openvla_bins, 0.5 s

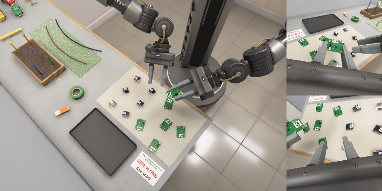R 54 -56 749, -12 95 29, -92 -21 32, 42. L 122 -9 680, -89 36 28, -16 -82 55, 34. Camera 1556, -4 -45 -89

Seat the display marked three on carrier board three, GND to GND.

112 145 146 130 125 162 97 128 128 128 128 128 128 1
